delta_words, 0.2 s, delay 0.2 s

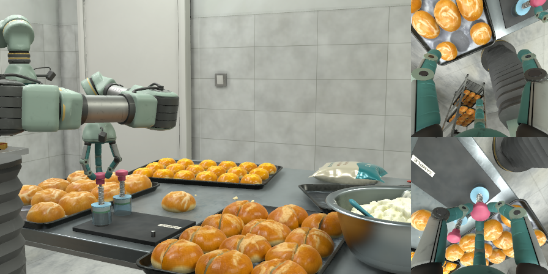R -296 294 1451, 0 100 0, -98 0 22, 29, tips 0 -21 146, 21 12 146, -19 12 146. L -522 136 1492, 0 100 0, 92 0 -38, 142, tips 0 82 147, 71 -41 147, -71 -41 147. Camera 456, 0 13 99, 100 1 0

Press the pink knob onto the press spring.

R down 10 close 15t500525486i467481476m531482478 L right 0
